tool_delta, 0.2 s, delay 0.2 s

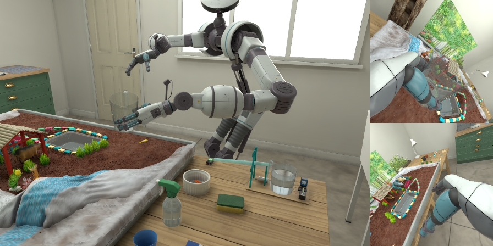R -286 273 1651, -14 64 -75, -94 16 31, 119, tips 21 -14 152, 30 130 154, 6 130 155. L -248 380 1095, -84 31 44, 40 -17 90, 102, tips 21 7 153, 29 -116 155, 5 -114 155. Camera 1381, 0 35 94, 100 0 0

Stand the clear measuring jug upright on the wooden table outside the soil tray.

R500500500500500500500t500500500 L483476398498492511485t502473503i499515501m500509500
